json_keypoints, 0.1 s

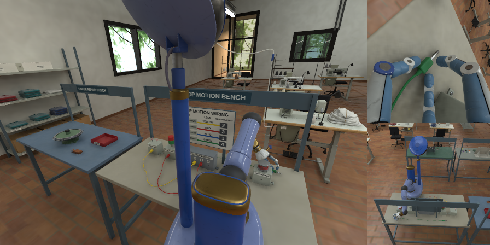R 566 -197 883, -16 -69 -71, -92 -15 35, 32, tips 0 -24 146, 20 12 147, -20 12 147. Base. Camera -483 -64 1604, 83 40 -37, 42 -91 -5
{"arm": {"points": [585.4, -114.6, 968.1, 590.4, -193.4, 874.1, 542.5, -201.2, 892.4], "thumb": [0.0, -24.4, 146.3], "index": [20.4, 11.7, 146.8], "middle": [-20.4, 12.2, 146.6]}, "base": [0.0, 0.0, 0.000]}

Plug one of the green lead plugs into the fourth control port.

{"arm": {"points": [585.2, -116.0, 963.0, 590.3, -194.8, 869.0, 542.5, -202.5, 887.0], "middle": [-20.0, 11.7, 145.9]}}
